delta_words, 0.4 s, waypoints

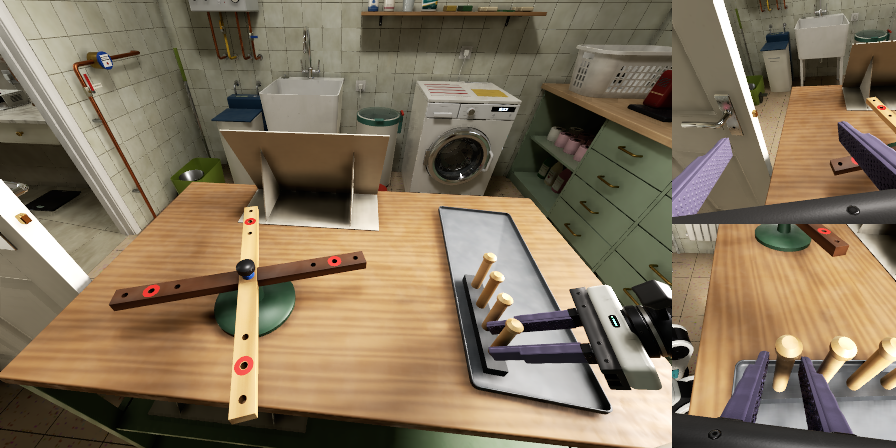R 275 439 227, -72 64 26, 34 0 94, 36. L -492 171 159, -11 42 90, 99 0 13, 128. Base. Camera 502, 0 63 78, 100 0 0

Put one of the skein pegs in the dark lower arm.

R right 0 close 36 L tipaway 0
